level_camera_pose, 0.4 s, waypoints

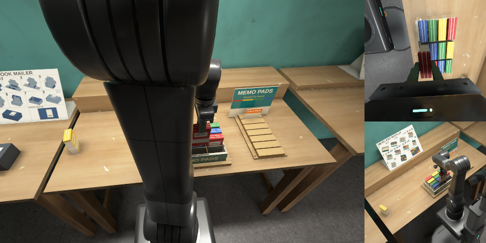R 69 462 450, 0 100 5, -11 -5 99, 30. Base. Head -6 44. Camera 698, 0 70 72, 100 0 0
R517615363500600505489495599030 B500500500 E500500

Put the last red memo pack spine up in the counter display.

R517630362500600505489495599024
